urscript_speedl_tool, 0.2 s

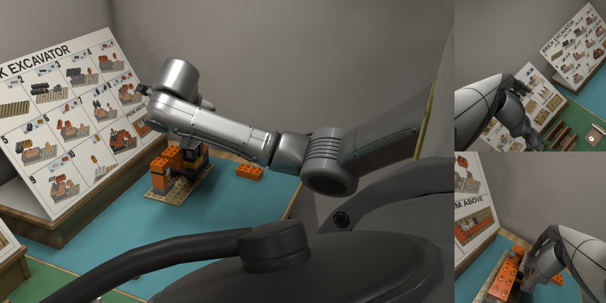R -88 483 892, -9 99 7, 42 -3 91, 18, tips 16 27 121, 18 73 123, 7 49 68, -11 47 60. L -341 211 402, 0 100 0, 77 0 -63, 104, tips 9 10 133, 25 -112 135, 6 -113 135, -11 -113 131. Base. Camera 581, 0 50 87, 100 0 0

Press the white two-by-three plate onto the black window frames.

speedl(in_tool([0.002, 0.001, -0.012, 0.00, 0.00, 0.00]), a=5) # right
rq_move(248) # right
set_thumb([-0.005, -0.051, 0.009]) # right
set_index([-0.010, 0.043, 0.017]) # right
set_middle([0.000, 0.000, 0.000]) # right
set_ring([0.000, 0.000, 0.000]) # right
speedl(in_tool([0.000, 0.000, 0.000, 0.00, 0.00, 0.00]), a=5) # left
rq_move(0) # left
set_thumb([0.000, 0.000, 0.000]) # left
set_index([0.000, 0.000, 0.000]) # left
set_middle([0.000, 0.000, 0.000]) # left
set_ring([0.000, 0.000, 0.000]) # left
set_base([0.000, 0.000, 0.00])
